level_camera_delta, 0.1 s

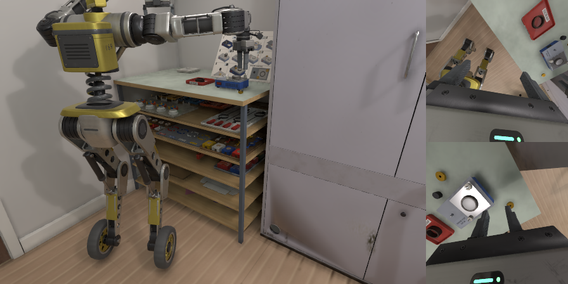R 139 186 1293, 1 100 1, 49 0 -87, 36. L -252 -10 1360, 0 100 0, 100 0 2, 110. Base. Camera 1156, -1 41 91, 100 3 0

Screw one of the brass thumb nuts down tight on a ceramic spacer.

R490539463499480501500 L500500500 B500500500
